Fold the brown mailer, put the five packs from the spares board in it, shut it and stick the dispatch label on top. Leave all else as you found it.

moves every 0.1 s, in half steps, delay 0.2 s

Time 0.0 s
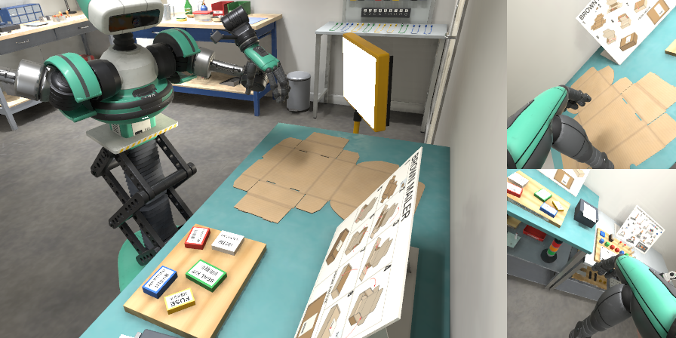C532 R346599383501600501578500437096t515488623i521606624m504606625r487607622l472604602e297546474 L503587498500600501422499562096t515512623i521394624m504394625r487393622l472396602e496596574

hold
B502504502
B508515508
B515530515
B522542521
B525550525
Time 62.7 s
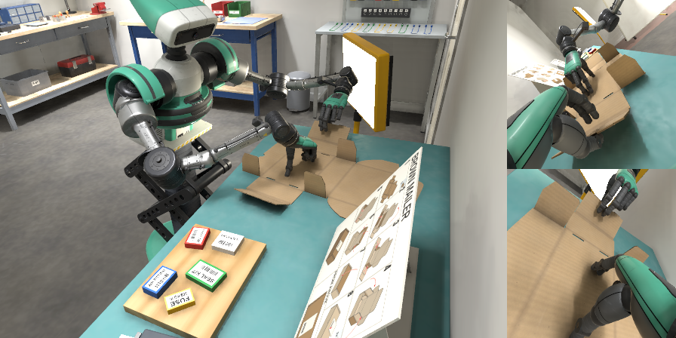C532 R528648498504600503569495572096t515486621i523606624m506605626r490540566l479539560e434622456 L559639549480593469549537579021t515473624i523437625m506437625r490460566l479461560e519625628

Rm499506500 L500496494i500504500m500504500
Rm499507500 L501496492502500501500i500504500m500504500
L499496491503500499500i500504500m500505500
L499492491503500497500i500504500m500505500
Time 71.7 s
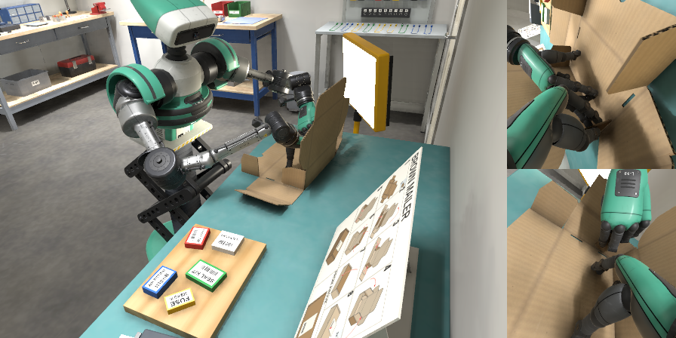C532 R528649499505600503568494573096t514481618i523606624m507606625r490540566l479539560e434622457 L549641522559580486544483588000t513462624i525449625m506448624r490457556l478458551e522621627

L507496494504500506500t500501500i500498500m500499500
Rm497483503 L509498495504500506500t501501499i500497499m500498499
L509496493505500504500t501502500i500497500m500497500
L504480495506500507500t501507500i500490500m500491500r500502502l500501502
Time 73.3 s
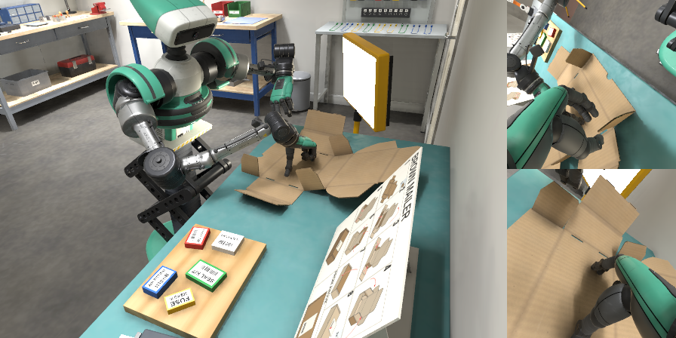C532 R528649499505600503568494573096t514482619i523606624m506606625r490540566l479539560e434622457 L521628541533594503550480584028t515475624i524432625m507432625r490459566l478461559e523614633

Rt503503501 L503532497
L503512497
hold
Rm497484503
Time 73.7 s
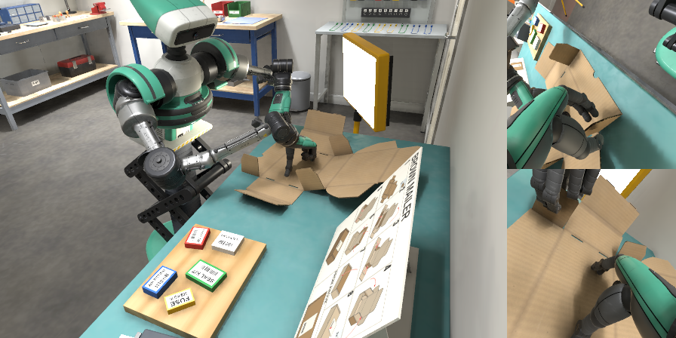C532 R528649499505600503568494573096t514482618i523606624m506606625r490540566l479539560e434622457 L520637541532595503550480584028t515475624i524432625m507432625r490459566l478460559e521617635

hold
hold
Rt502502502
Rm497484503
L505502498
hold
L506502496
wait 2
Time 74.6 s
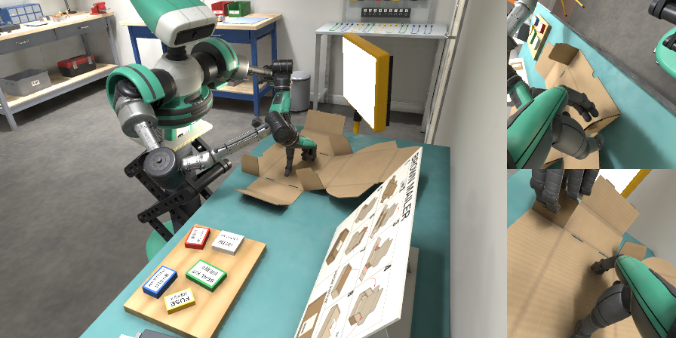C532 R528649499505600503568494573096t514481619i523606624m506606625r490540566l479539560e434622457 L520637541532595503550480584028t515475624i524432625m507432625r490459566l478460559e521616635

hold
Lt500496500i500504500m500504500
Lt500495500i500505500
Li500505500m500504500
Lt500496500i500505500m500504500
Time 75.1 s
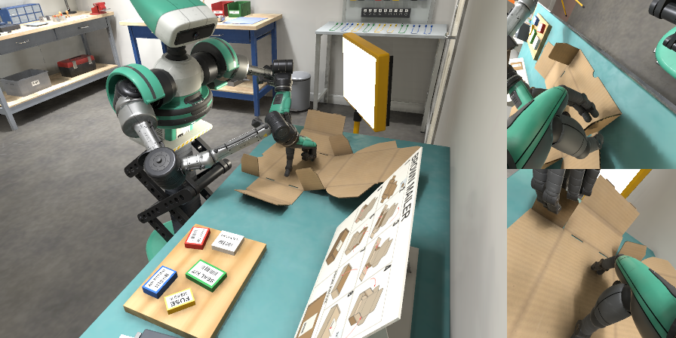C532 R528649499505600503568494573096t514481619i523606624m506606625r490540566l479539560e434622457 L520637541533595503550480584022t515472624i524435625m507435625r490459566l478460559e521616635

Rm497485504 Lt500496500i500505500m500504500
Lt500496500i500505500m500504500
Rt503503501 Lt500496500i500505500m500504500
Lt500496500i500505500m500504500
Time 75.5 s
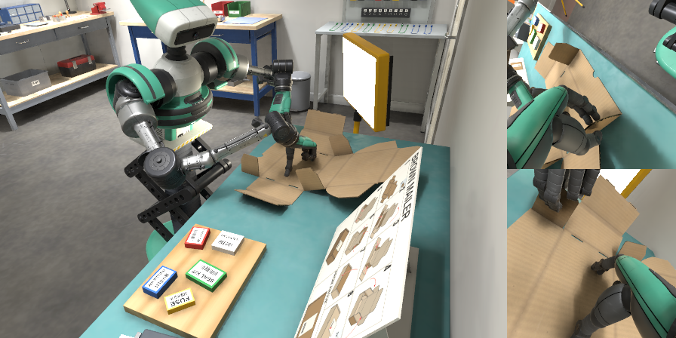C532 R528649499505600503568494573096t514482619i523606624m506606626r490540566l479539560e434622457 L520637541533595503550480584010t515467624i524442625m507440625r490459566l478460559e521616635

Rm497485503 Lt500496500i500505500m500504500
Lt500496500i500506500m500504500
Lt500496500m500504500
Rm497485502 Lt500501500i500501499m500505500
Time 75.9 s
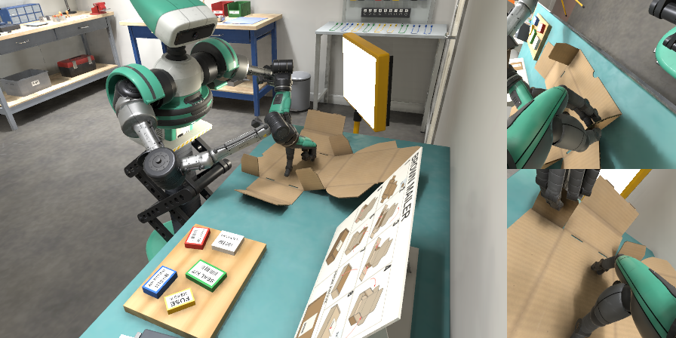C532 R528649499506600504568494573096t515482618i523606624m506606626r490540566l479539560e433622457 L520637541533595503550480584003t515463625i524446626m507444625r490459566l478460559e521616635

Lt500496499i499504499m500501500
Lt501489496i498507497m499502498r500500499l501500499
Rt503502502 Lt502482494i497510497m499504497r500500497l501500497
Lt502481493i497510496m499505497
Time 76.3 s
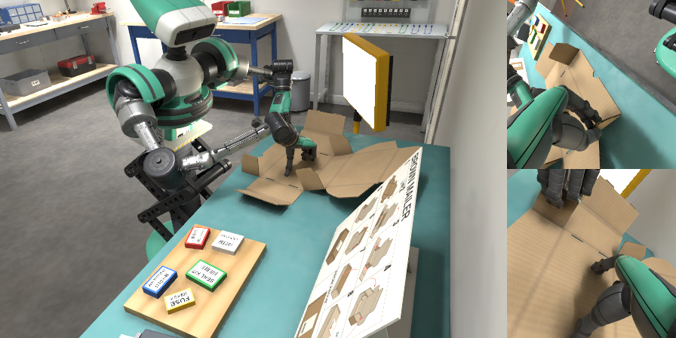C532 R528649499505600503568494573096t515482618i523606624m506606625r490540566l479539560e433622457 L520637541532595503550480584000t515462624i524448626m506447624r490459565l479461559e521616635

Li497511495m500506497r500500497
Li497512495r500500497l500500498
Ll500500498
Lr500500497l500499498
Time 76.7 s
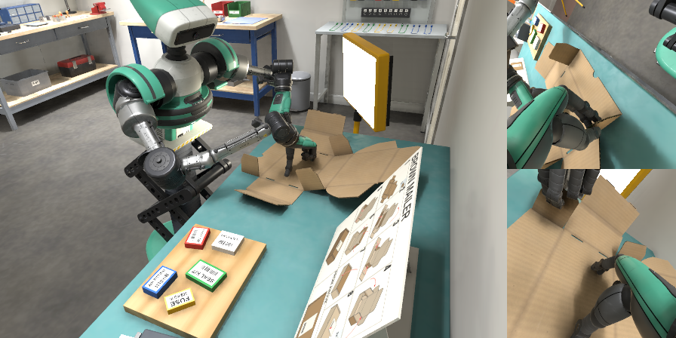C532 R528649499505600503568494573096t515482619i523606624m506606625r490540566l479539560e434622457 L520637541532595503550480584000t515461624i524447626m506448624r490460561l479460555e521616635

hold
Lr500499497l500499498
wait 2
L511500494504500502500m499505498r499499498l500499498
L527490481508500508500
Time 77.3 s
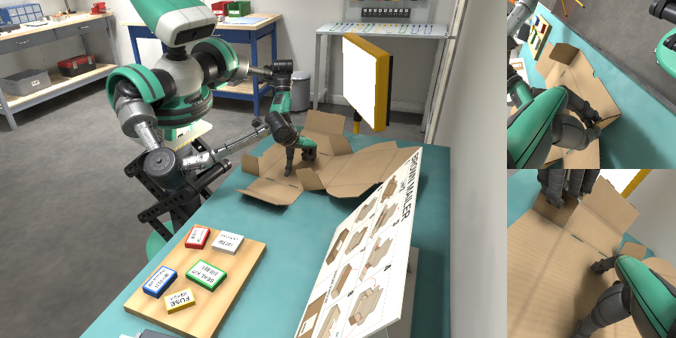C532 R528649499505600503568494573096t515482619i523606624m506606625r490540566l479539560e434622457 L520637541532595503550480584000t515461624i525447626m507448624r490459557l478459553e521616635

L545482471510500513500
Rt504502501 L555484462511500515500
L558492460513500516500
L558502460511500515500
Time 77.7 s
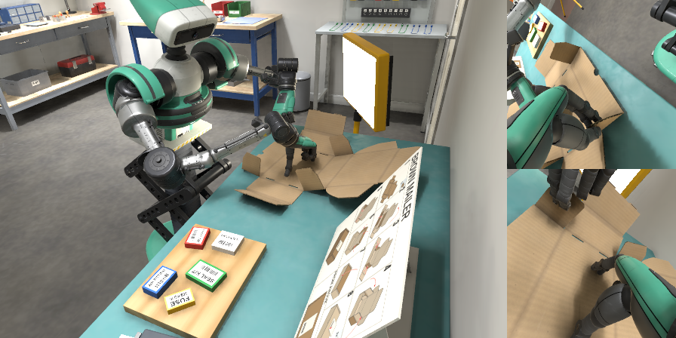C532 R529649498505600503569494573096t515482619i523606624m503606625r490540566l479539560e434622457 L526634537525596508552480583000t516461624i525448626m506447625r490458556l478458551e524616627

Rm501486502 L558516460511500515500t499483494m500506497r500499500
L557528463511500515500
Rm502485502 L549538466511500515500
L540540473510500513500
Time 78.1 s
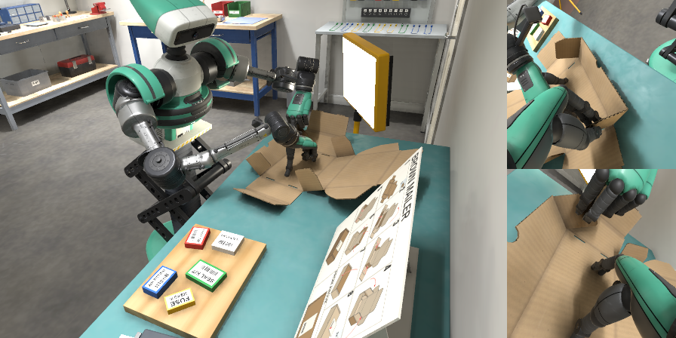C532 R528649498506600502569494572096t515482619i523606624m503607625r490540566l479539560e434622457 L534634531515598514554479582000t516462624i524449626m506448625r490458556l478458551e526616614

Rm502485503 L527534481508500508500
Rm503485503 L515524491t501482493i497509496m499504497
hold
Rm503485503
